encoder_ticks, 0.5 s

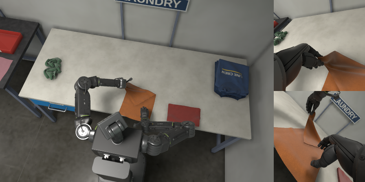R joints 58 51 -109 139 -15 -80 96, 383 -102 889, 34 7 -94, 92 20 34, 50, tips 13 8 105, 18 70 105, 3 71 105, -11 71 102, -24 72 92. L joints 101 23 -122 94 67 -65 136, 577 87 939, 6 -32 -94, -65 -73 21, 0, tips 12 -36 105, 23 -42 106, 3 -38 104, -10 -38 102, -23 -40 92. Torso joints 755. Base. Camera -220 -136 2467, 45 6 -89, 18 -98 2
2709,2623,811,3635,1876,1136,3135,50,13,8,105,18,70,105,3,71,105,-11,71,102,-24,72,92,3199,2307,657,3122,2814,1311,3592,0,12,-36,105,23,-42,106,3,-38,104,-10,-38,102,-23,-40,92,755,0,0,2048

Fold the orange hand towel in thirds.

2709,2624,811,3635,1876,1137,3136,50,13,8,105,18,70,105,3,70,105,-11,70,102,-24,72,92,3190,2273,670,3102,2821,1298,3602,0,15,-57,96,17,-31,101,4,-35,103,-10,-38,102,-23,-40,92,755,1,17,2048
